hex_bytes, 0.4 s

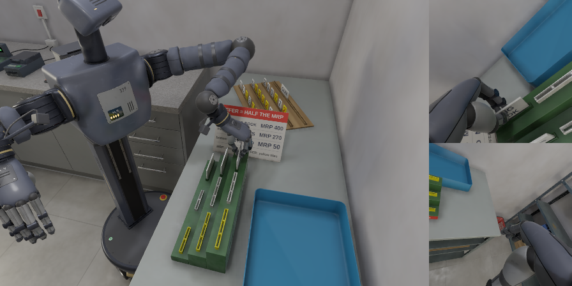R -393 487 332, 0 100 0, 61 0 -79, 96, tips 15 -12 123, 21 106 124, 4 106 125, -13 107 122, -28 104 102. L 81 628 671, 8 100 5, -96 6 28, 0, tips 16 -39 124, 24 -54 126, 7 -53 125, -10 -42 56, -22 -42 51. Base. Camera 1641, -1 66 76, 100 1 0

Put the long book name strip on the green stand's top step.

8008008008008008000008008008008008008008008008008008008008008008007F68027D0800800800FFF800800800800800800800800800800800800800800800800800800
